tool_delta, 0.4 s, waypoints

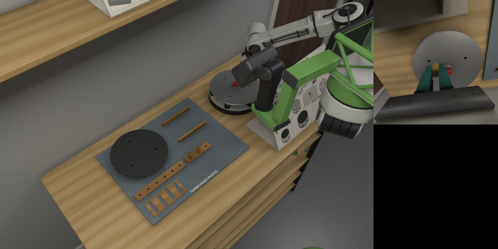R 270 983 1089, -1 100 0, -75 -1 -66, 19. Base. Camera 1120, -1 77 63, 100 1 0

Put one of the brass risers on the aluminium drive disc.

R501477512501500500482 B500500500
